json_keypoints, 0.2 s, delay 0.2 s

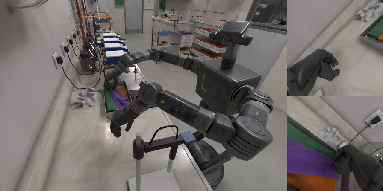R 666 -270 38, 8 0 -100, 100 0 8, 10, tips 15 35 125, 21 63 125, 4 57 125, -13 54 122, -28 58 109. L 645 159 92, 1 -1 -100, -99 17 -1, 15, tips 15 -32 124, 21 -62 125, 4 -62 125, -13 -63 122, -27 -65 110. Base. Camera 675 561 547, -23 -79 -57, -96 26 2
{"right": {"points": [656.7, -270.4, 158.0, 651.5, -270.3, 37.2, 681.2, -270.2, 39.6], "thumb": [15.1, 35.0, 124.6], "index": [20.9, 62.8, 124.9], "middle": [3.9, 56.9, 125.4], "ring": [-13.0, 54.3, 122.1], "little": [-27.7, 58.1, 109.1]}, "left": {"points": [643.1, 159.5, 212.2, 627.1, 161.7, 92.0, 662.1, 155.8, 92.5], "thumb": [14.9, -31.5, 124.2], "index": [20.8, -61.9, 125.0], "middle": [4.0, -62.1, 125.1], "ring": [-12.8, -62.9, 121.6], "little": [-27.2, -65.2, 109.5]}, "base": [0.0, 0.0, 0.000]}

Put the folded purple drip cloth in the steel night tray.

{"right": {"points": [656.2, -269.6, 157.1, 654.3, -270.0, 36.7, 674.2, -269.9, 38.0], "thumb": [15.2, 43.7, 124.7], "index": [20.9, 54.2, 125.9], "middle": [3.9, 48.2, 125.7], "ring": [-12.0, 46.5, 121.2], "little": [-27.8, 49.9, 109.1]}, "left": {"points": [643.2, 159.5, 212.1, 627.3, 161.7, 91.9, 662.2, 155.7, 92.4], "thumb": [15.1, -31.3, 123.9], "index": [20.9, -62.3, 125.0], "middle": [3.9, -62.4, 125.1], "little": [-27.1, -65.2, 109.5]}, "base": [-0.1, 0.0, 0.000]}
